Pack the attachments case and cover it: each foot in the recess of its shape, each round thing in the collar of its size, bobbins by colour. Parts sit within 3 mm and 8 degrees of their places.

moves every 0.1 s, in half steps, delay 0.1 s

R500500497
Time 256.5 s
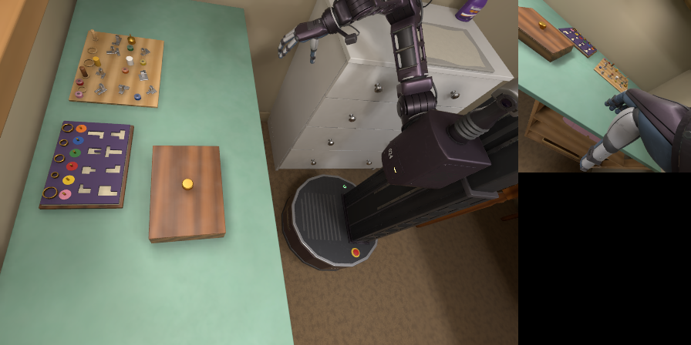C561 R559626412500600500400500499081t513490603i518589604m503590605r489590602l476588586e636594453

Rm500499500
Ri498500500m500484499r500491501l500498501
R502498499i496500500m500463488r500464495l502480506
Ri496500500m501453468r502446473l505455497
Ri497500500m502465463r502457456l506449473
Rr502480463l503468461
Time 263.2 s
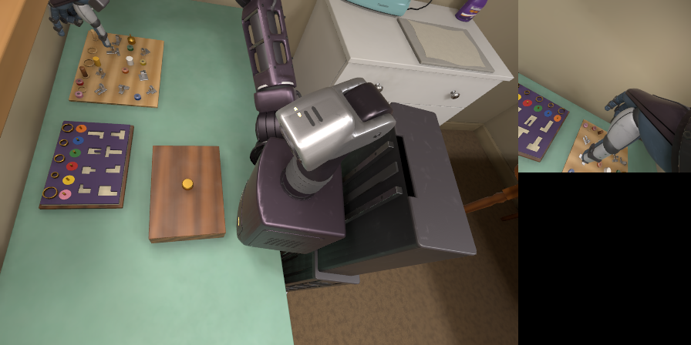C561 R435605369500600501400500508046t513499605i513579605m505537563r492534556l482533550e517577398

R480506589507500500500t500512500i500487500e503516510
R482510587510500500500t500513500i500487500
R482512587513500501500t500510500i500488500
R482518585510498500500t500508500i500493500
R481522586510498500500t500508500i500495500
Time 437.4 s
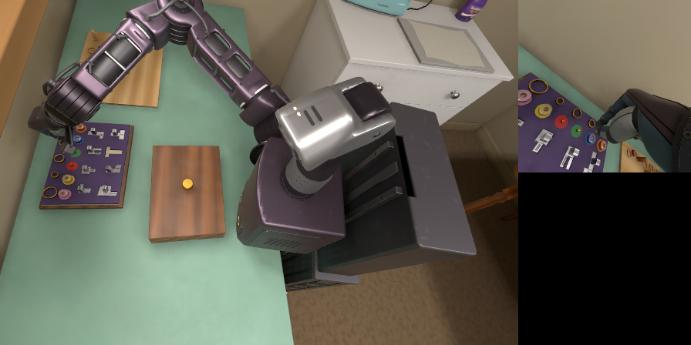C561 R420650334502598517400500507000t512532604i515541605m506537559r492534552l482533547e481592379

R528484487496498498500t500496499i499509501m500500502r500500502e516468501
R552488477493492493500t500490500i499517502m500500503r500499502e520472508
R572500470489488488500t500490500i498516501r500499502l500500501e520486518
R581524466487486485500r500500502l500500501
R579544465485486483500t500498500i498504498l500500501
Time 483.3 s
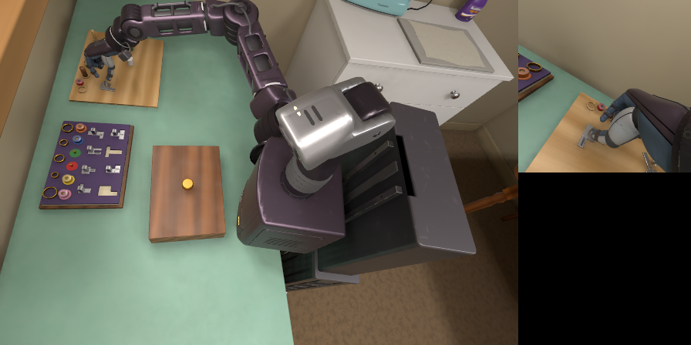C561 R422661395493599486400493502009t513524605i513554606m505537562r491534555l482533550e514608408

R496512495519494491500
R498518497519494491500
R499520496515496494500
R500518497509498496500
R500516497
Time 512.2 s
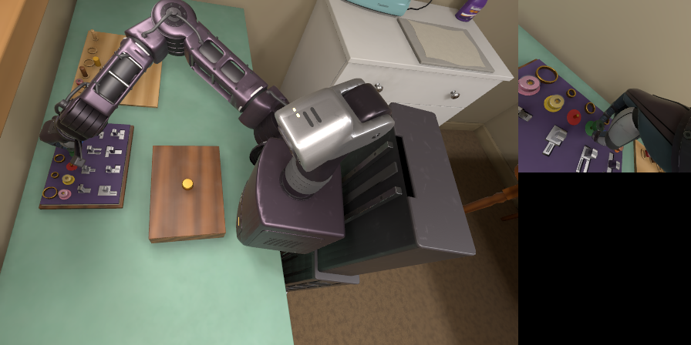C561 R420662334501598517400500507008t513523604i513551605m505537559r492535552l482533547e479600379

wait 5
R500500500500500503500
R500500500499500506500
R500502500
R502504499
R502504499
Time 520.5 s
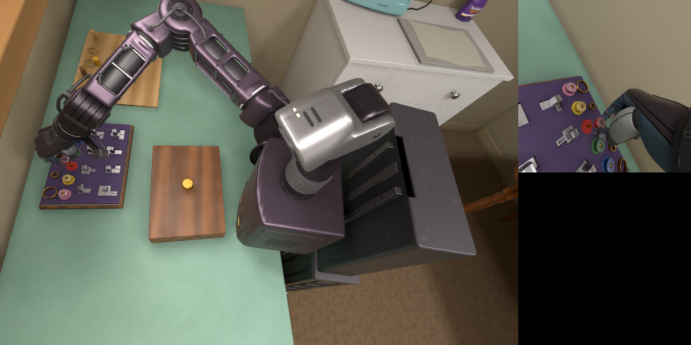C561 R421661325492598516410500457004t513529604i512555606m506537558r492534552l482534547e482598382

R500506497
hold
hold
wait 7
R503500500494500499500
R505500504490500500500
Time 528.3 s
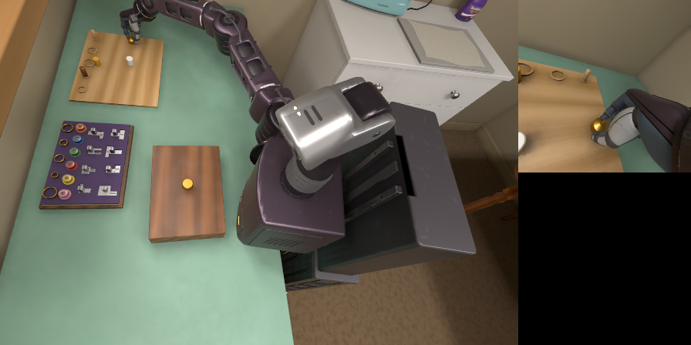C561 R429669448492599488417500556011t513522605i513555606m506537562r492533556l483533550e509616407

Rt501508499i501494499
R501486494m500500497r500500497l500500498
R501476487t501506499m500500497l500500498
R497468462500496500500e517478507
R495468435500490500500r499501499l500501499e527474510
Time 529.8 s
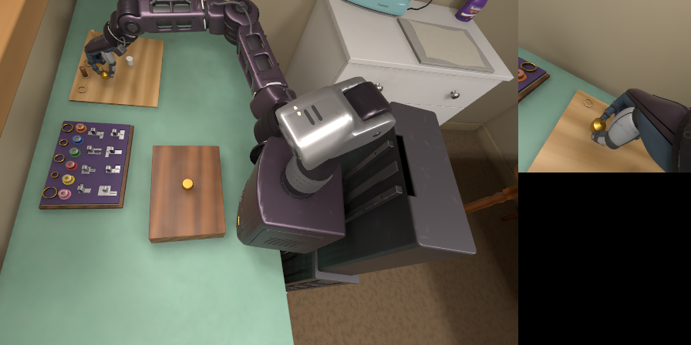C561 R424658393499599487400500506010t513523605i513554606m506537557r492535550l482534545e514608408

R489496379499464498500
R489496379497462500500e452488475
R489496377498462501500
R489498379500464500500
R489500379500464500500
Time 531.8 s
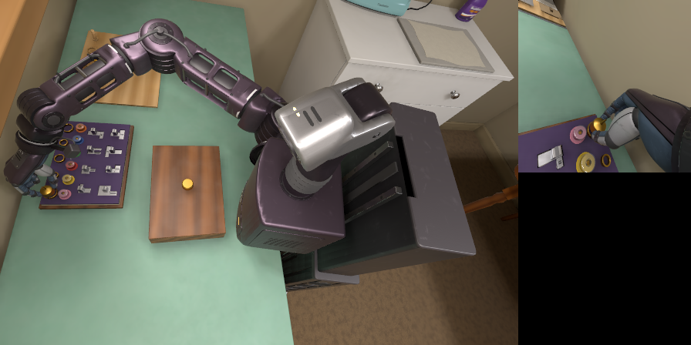C561 R415662305510599490430500428010t513523605i513554606m506537557r492535550l482534545e473608372

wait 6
R502500499498500501500
R501500502
R501502502498500501500
hold
R502502499
R502502499
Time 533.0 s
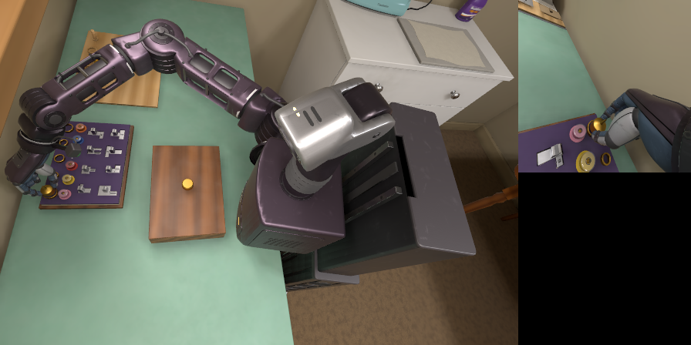C561 R415663306509599489430498428010t513523605i513554606m506537557r492535550l482534545e474608373

R502504499
R500504497
R500504497
R503504498
R503504498
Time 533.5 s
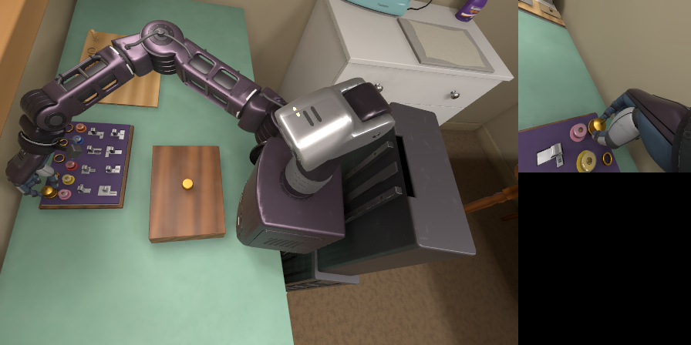C561 R415664306509599489430498428010t513523605i513554606m506537557r492535550l482534545e473609373

R502504499
hold
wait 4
R502502499t500503499i500497499
Rt500501500i500499500
Rt500498500i500502500
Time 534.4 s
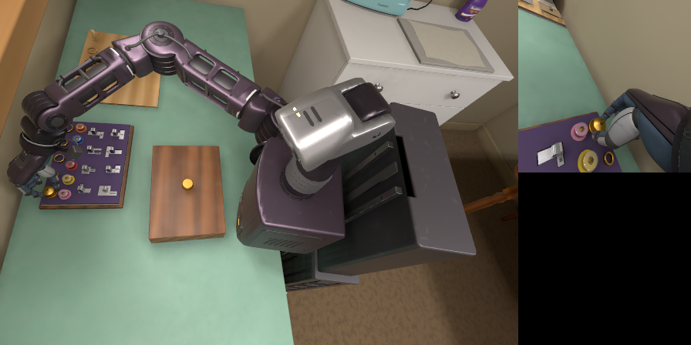C561 R415665306509599489430498428011t513522605i513554606m506537557r492535550l482534545e473609373

Rt500496500i500505500
Rt500494500i500508500m500500501r500500501l500500501
R500498497t500496500i500507500m500500502r500500502l500499502
R502480496t500499500i500503500m500499504r500500503l501499502
R504460502i500499500m500499504r500500502l501499502
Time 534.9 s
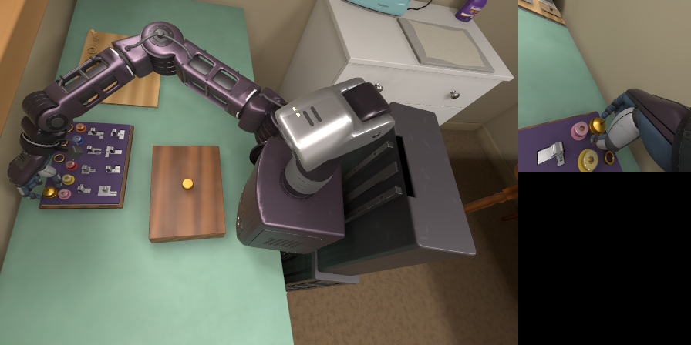C561 R415665306509599489430499428020t513517605i513562606m506537558r492535552l482533547e473610373

R507452527r500500502l501499502
R511454556
R514468584501502502500l500500501e538488556
R517482601501504502500r500499501e550492565
R518490610504506502500l500501501
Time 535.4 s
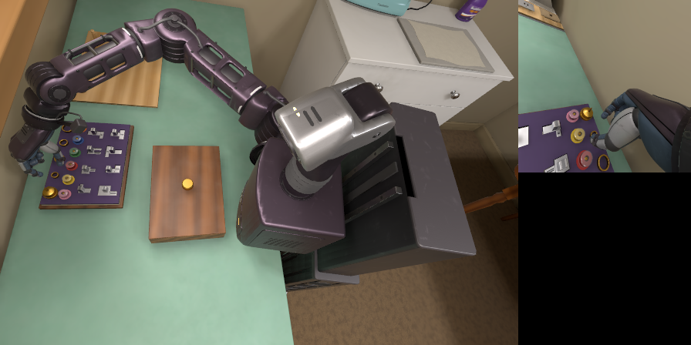C561 R417655318508599489429498429018t513518605i513561606m506536562r492535554l482532549e479606381

R521494614504506502500
R520496612504506502500r500500501
R518498610504504502500m499501501
R520498612506504501500e555508544
R518500610506506501500e553504538
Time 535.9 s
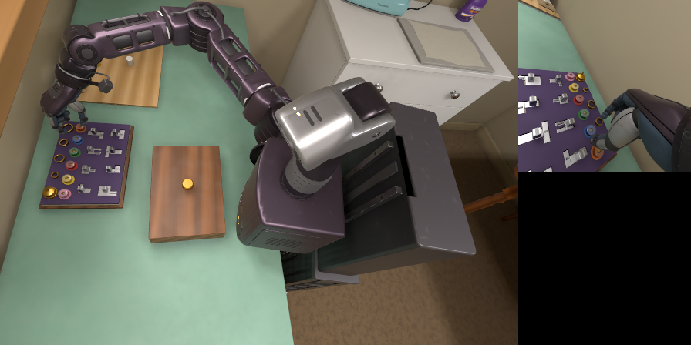C561 R421655347505599491426498432018t513518605i513561606m505536562r492534556l482533550e493608396

R518500610504506502500e549504534
R518502610504504502500
R520502612504504502500
R520504612504506502500
R520506612507506503500
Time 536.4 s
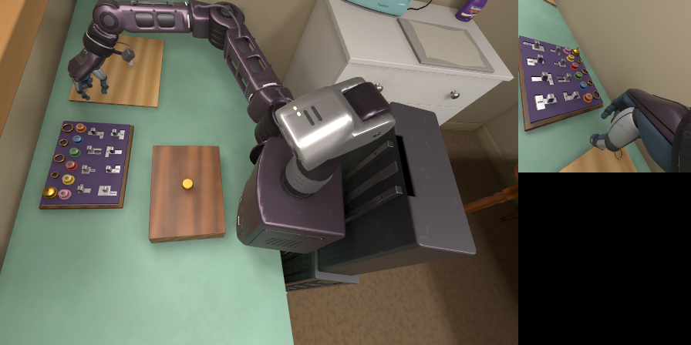C561 R426655376503600494423499436019t513518605i513561606m505537563r492534556l482533550e505610404

R518506610507506503500
R518508613504506502500
R518512613504506502500e511504505
R518516610504506502500
R518518606507504503500
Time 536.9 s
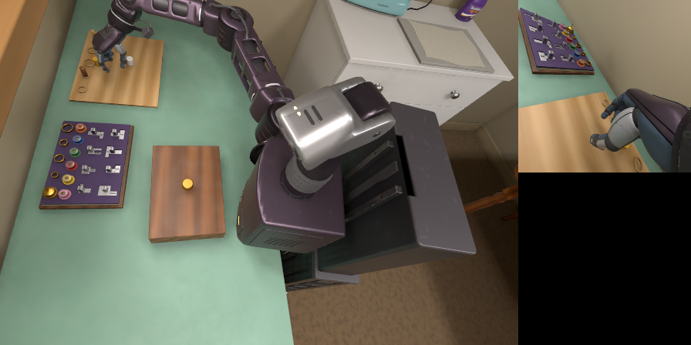C561 R430658404501600497420499440019t513518605i513561606m505537563r492534556l482533550e511613407

R516524590506504501500
R513528572
R506530542
R503528518
R501520502
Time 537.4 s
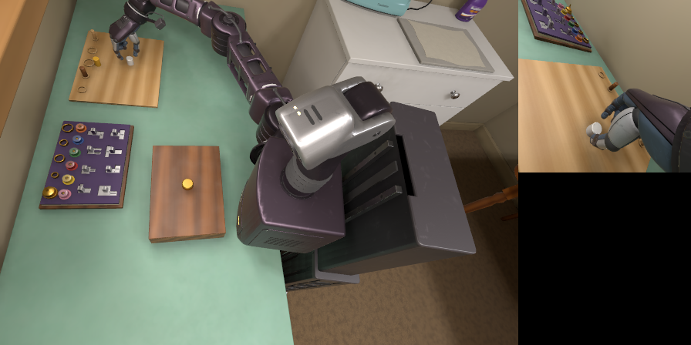C561 R433665423500600500419500442019t513518605i513561606m505537563r492534556l482533550e508616406

R500512497
R500506497
hold
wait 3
R502500496t500506500i500493500
hold
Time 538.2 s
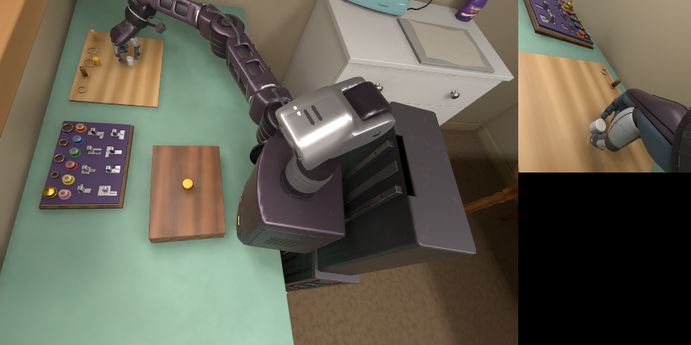C561 R433667423500600500419500442019t513518605i513561606m505537563r492534556l482533550e507618406

Rt500506499i500492499
Rt499505499i500492499
Ri500493500
Rt500503499i500495498m500500499r500500499
Ri501496498m500500498r500500498l500500498
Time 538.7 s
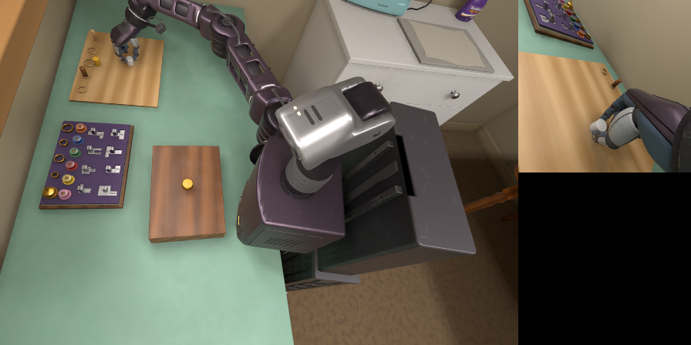C561 R433667423500600500419500442009t512523604i513553606m505537563r492534556l482533550e507618406

R502498499m500500497r500500497
R500488497i500498499l500500498
R500476493
R493466473501498502500m500499498r500501499l500500499
R488464449500494500500
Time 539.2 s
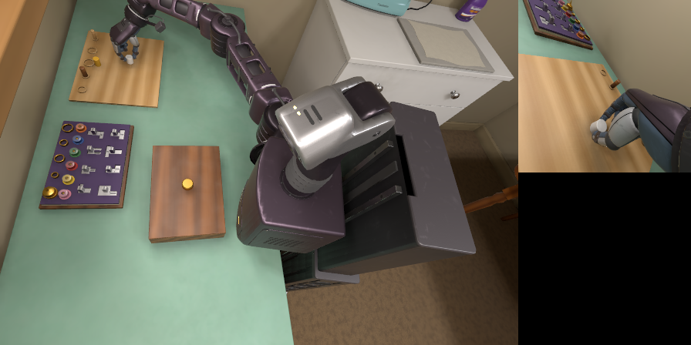C561 R433665423500600500419500442009t512523604i513552605m505537560r492534553l482533548e507617406

R478466422500490500500
R473472406500486500500e492482496
R468478395498484501500e484484492
R468484392498484501500e479484488
R469490389500484500500
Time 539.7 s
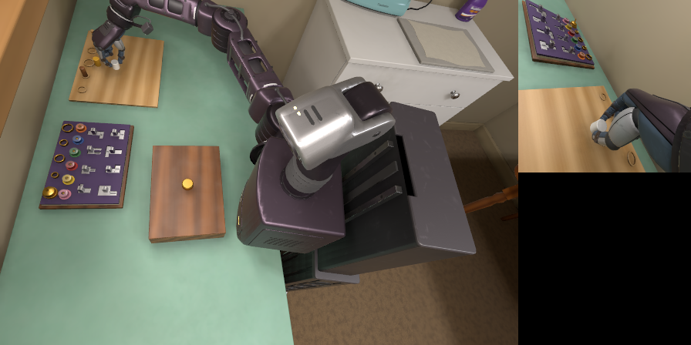C561 R427658404500600500424500434009t512523604i513553605m505536558r492535552l482533547e507613406

R470492391500484500500
R467494390500484500500
R467496390498484501500
R467500390498484501500
R468504392500484500500e449494460
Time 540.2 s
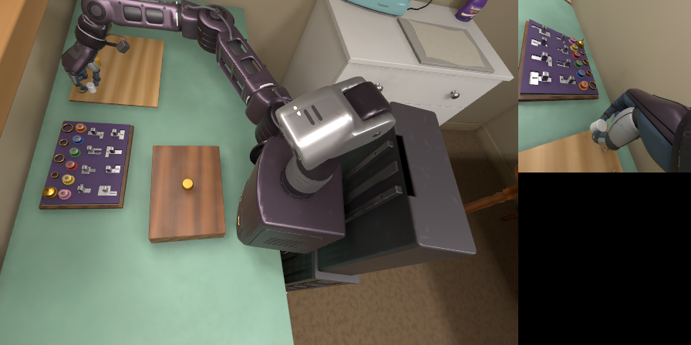C561 R419657377500600500434500425009t512523604i513553605m505536558r492535552l482533547e498611400

R470506398500486500500
R474508410500488500500
R482512431498492501500
R488514452498496501500
R494512475
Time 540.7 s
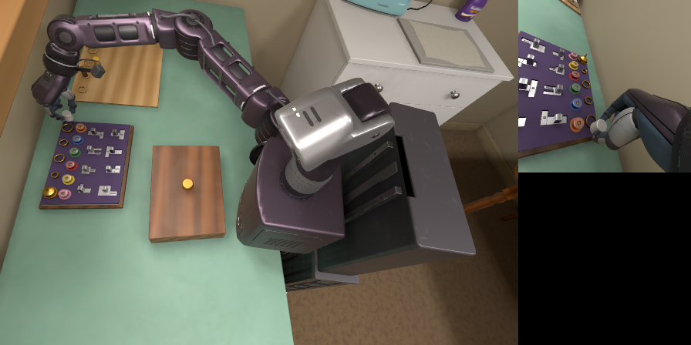C561 R411659354500600500443500418009t512523604i513553605m505536558r492535552l482533547e486611391

R499512488
Rt501504499
hold
hold
hold
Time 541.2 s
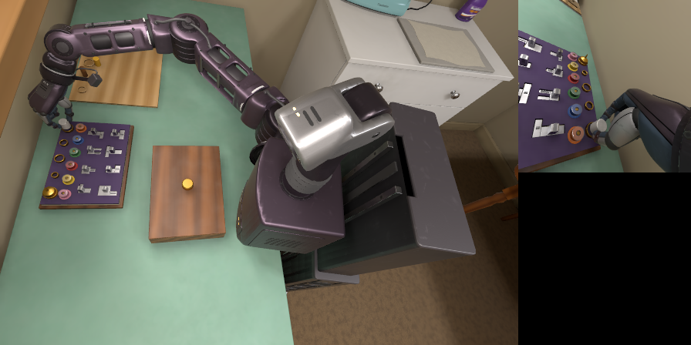C561 R410661351500600500444500417009t513523604i513553605m505536558r492535552l482533547e485613389

hold
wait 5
R502500499503500500500
R502502499504500499500
R502502496504500499500
R502504496
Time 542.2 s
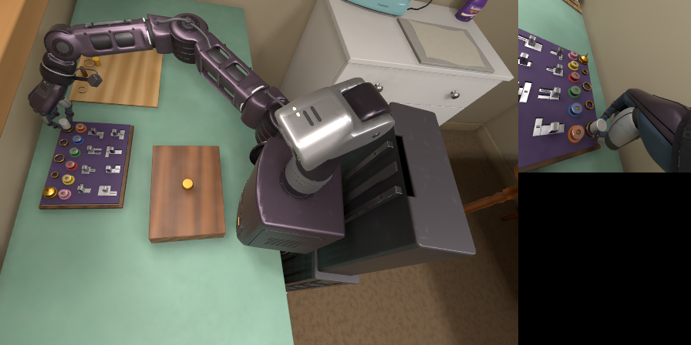C561 R410662351500600501444501417009t513523604i513553605m505536558r492535552l482533547e485612389

R503504498
R502504499
R502502499
R500502497
R502502499
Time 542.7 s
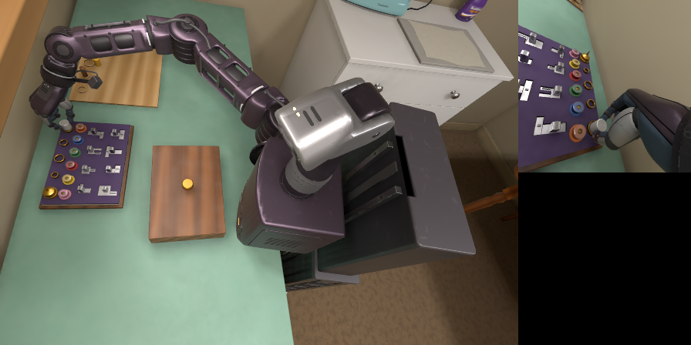C561 R410663351500600502444502417009t513523604i513553605m505536558r492535552l482533547e485613389

R502504499
R502504499
R503504498
hold
hold
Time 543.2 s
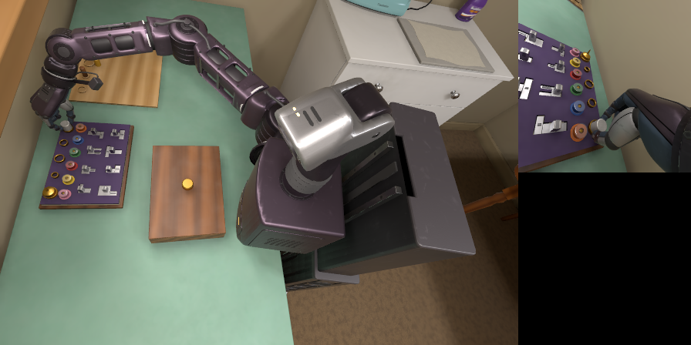C561 R410664351500600502444502417009t513523604i513553605m505536558r492535552l482533547e485613389

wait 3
R500500497t500501500i500498500
Rt500499500i500499500
Rt500498500i500502500
R502500499t500497500i500503500
Ri500503500
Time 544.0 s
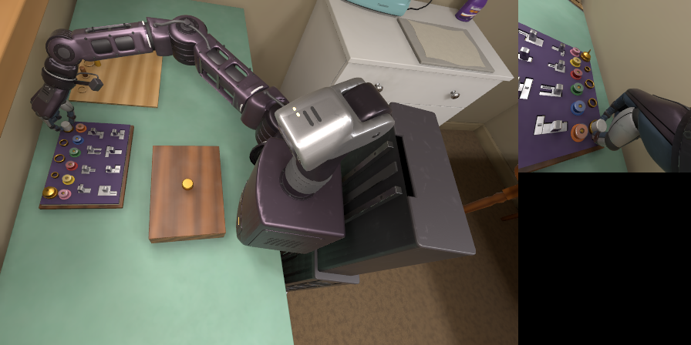C561 R410664351500600502444502417010t513522604i513553605m505536558r492535552l482533547e485613389

R502496499t500499500i500504500m500500501
R503480500m500500502r500500502l500500501
R501462509500502500500r500499502e508476504
R501454536500512500500m500500502r500499503l500500501
R501458563500524500500m500500502l500500501
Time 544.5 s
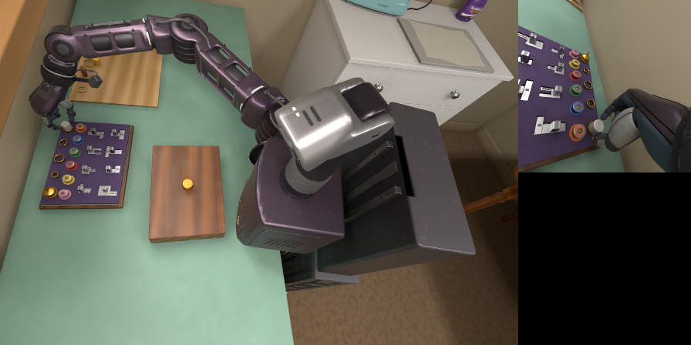C561 R411661352500600502443502418014t513520604i513558605m505536560r492534553l482533548e485612389

R502470588500534500500l500500501
R502480595500538500500l501500502
R502488598500540500500m500501501
R501492596500540500500e528492522
R502496598501540502500
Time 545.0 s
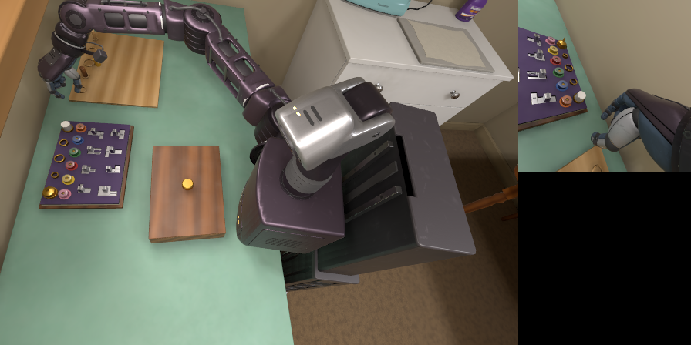C561 R411654372501600501423501436015t513520604i513559605m505536562r492534555l482533550e492609396

R502498598500540503500
R503504599500540500500
R502508598500540500500
R501516596501540502500
R501522590501538502500
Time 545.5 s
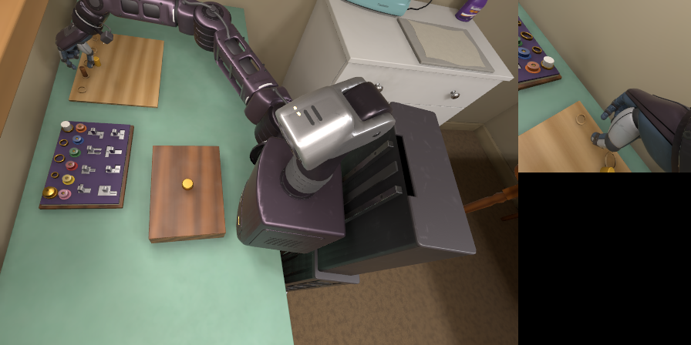C561 R411655397501600500406501466015t513520604i513559605m505537562r492534555l482533550e497609400

R503530579501532502500
R502538560501524502500e490514497
R500538534
R501530512
R502520499
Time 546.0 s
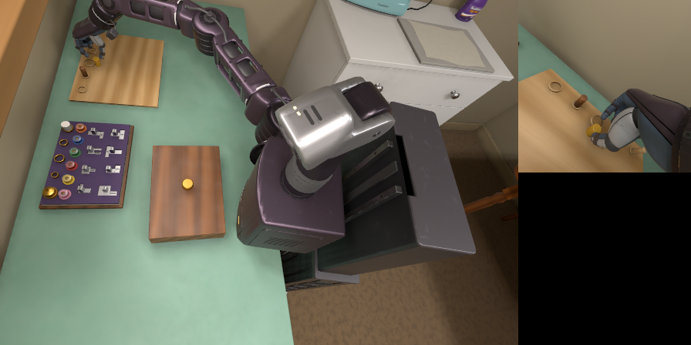C561 R411663415500600500401500490015t513520604i513559605m505537562r492534555l482533550e497613399

R502512499500502500500
R502506499
R500502497500500500500
hold
hold
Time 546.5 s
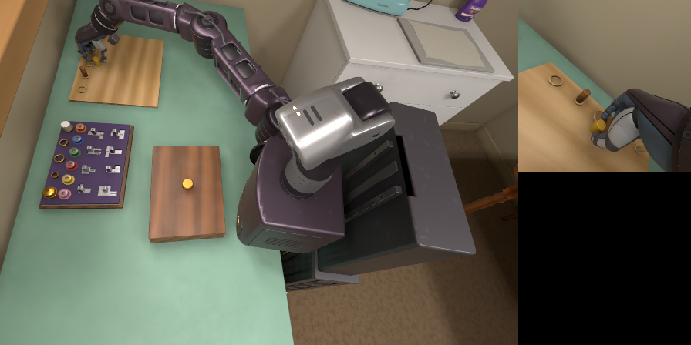C561 R411667416500600500400500490015t513520604i513559605m505537562r492534555l482533550e496615399

R503498498
hold
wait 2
Rt500504501i500495500
hold
R503500498t500504500i500495500
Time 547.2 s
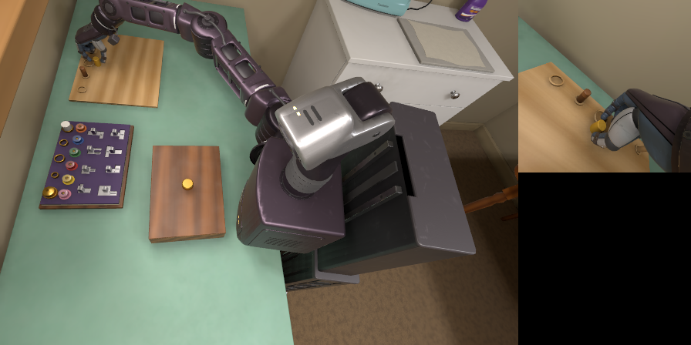C561 R411667416500600500401500490012t513522605i513557606m505537562r492534555l482533550e496615399

Rt500506500i500494500
Ri500495500
R502498499t499503500
Rt500504498i501495498m500500499r500500499l500500499
R500496497m500500498r500500498l500500498
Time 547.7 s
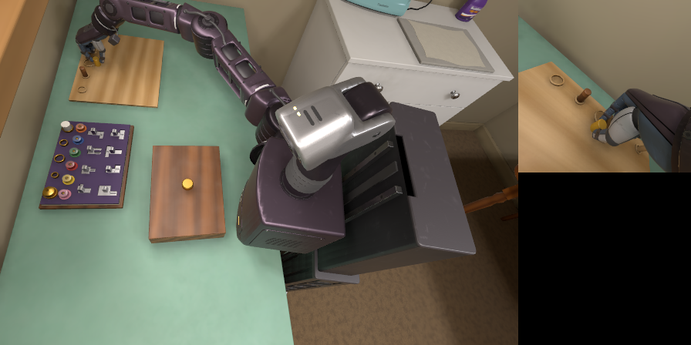C561 R411667416500600500401500490006t513526605i513552606m505537562r492534555l482533550e497615399

R502486496t501507498i501493498m500500497
R503474493i501494499r500500498l500500498
R504460475
R504454450
R502454422
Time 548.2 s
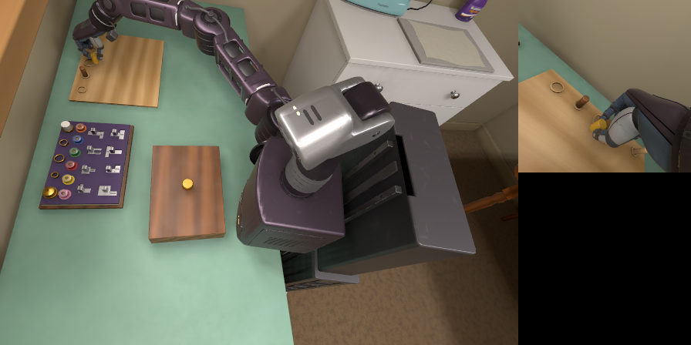C561 R411662413500600500401500490006t513526605i513551606m505537559r492534553l482533548e498613400

R503462402
R505470388t501506499m500500499r500501499e507462500
R505478385e498466494
R504484383
R504488383
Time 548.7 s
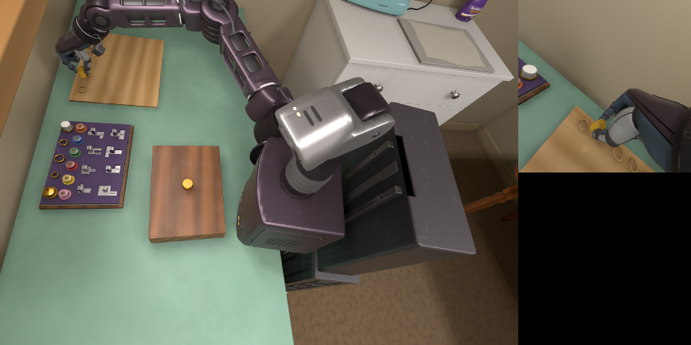C561 R412654388500600500401500490006t513526605i513551606m505537559r492534552l482533547e501604401

R505492385
R504494383e470476472
R503498382e463476465
R504502383e460480462
R504506383e457484457
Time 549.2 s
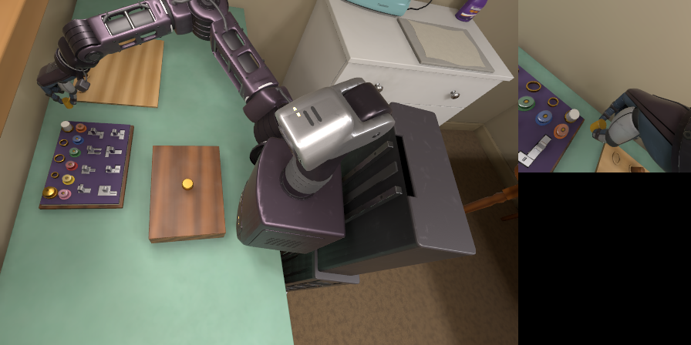C561 R412653359500600500401500490006t513526605i513551606m505537559r492534552l482533547e494598395

R505510385
R506514392
R504518403
R503524426
R502524452
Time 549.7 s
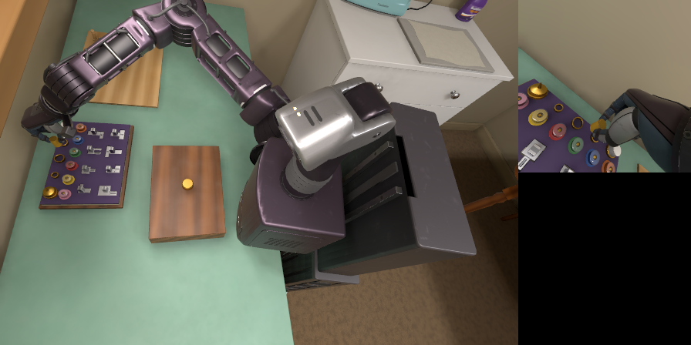C561 R413657333500600500401500490006t513526605i513551606m505537559r492534552l482533547e483596383

R502522476
R501514492e495502494
hold
R502500499
hold
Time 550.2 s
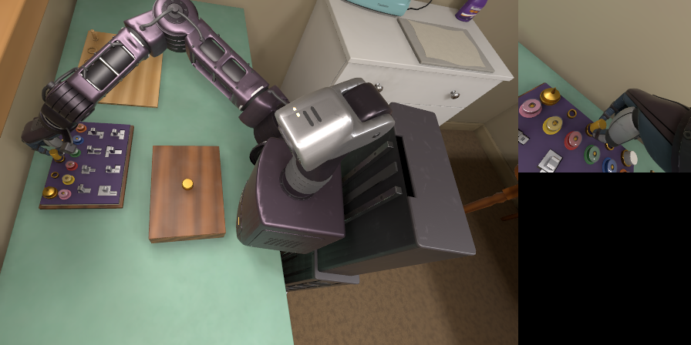C561 R413661328500600500401500490006t513526605i513551606m505537559r492534552l482533547e480598380

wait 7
R502500499
R502502499501500502500
R502504499
R503504498
R503504498
R502504499
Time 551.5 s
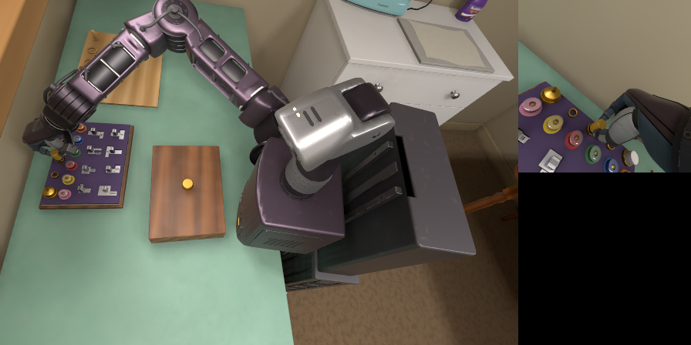C561 R413661328499600500401499490006t513526605i513551606m505537559r492534552l482533547e480598380

hold
R502502499
R502504499
R502504499
R500504497
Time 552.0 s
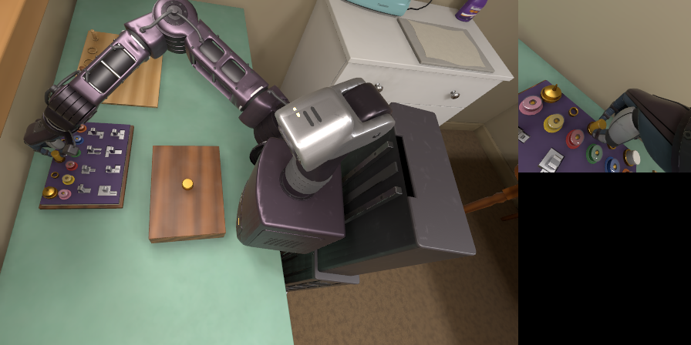C561 R413663329499600500401499490006t513526605i513551606m505537559r492534552l482533547e480599380

R502504496
hold
hold
R502498499
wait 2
R502500499t501503499i500497499
Rt501500500i500499500
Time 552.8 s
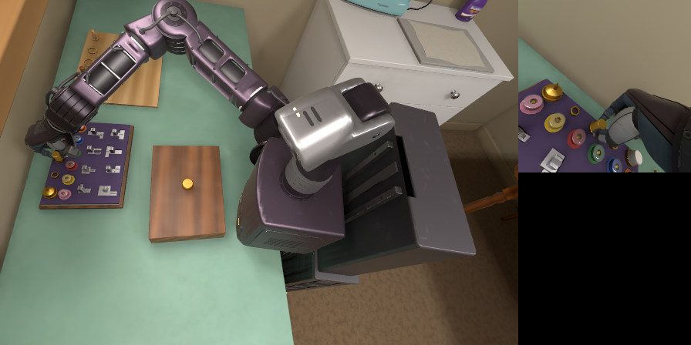C561 R413663328499600500401499490006t513526605i513551606m505537559r492534552l482533547e479599380

R502502499t500498500i500502500
Rt500496500i500504500
Rt500494499i500507499m500500501r500500501l500500501
R502496499t499497499i499505499m500500502r500500502
R500480500t499499500r500499502
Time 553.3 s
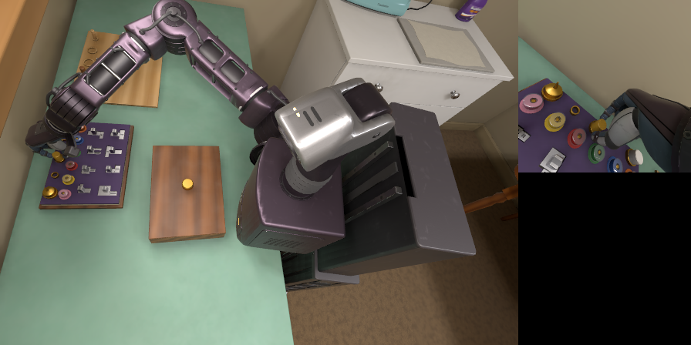C561 R413664329499600500401499490013t513521605i513556605m505537559r492534552l482533548e479599380

R500464507i499500500m500500502r500500502l500500501
R497464537t500501500l500500501
R495472571r500500501l500500501
R492482595i500499500m500500501l500500501e539500546
R492488605e540502545
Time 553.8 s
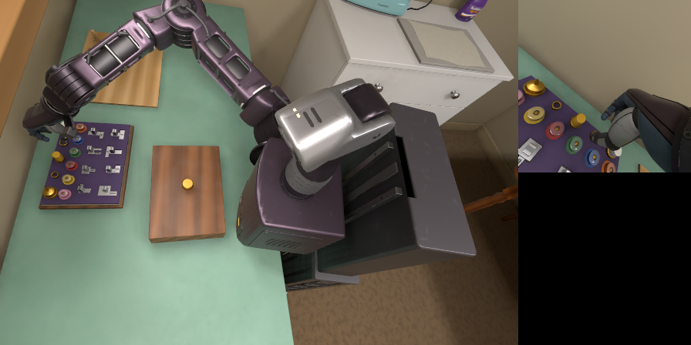C561 R412657338499600500401499490013t513521604i512558605m505537561r492534555l482533549e483597384

R492492607m500500501e538508542
R490494609e539514541
R490498609e532518534
R490500609e528520529
R490502609e522524524
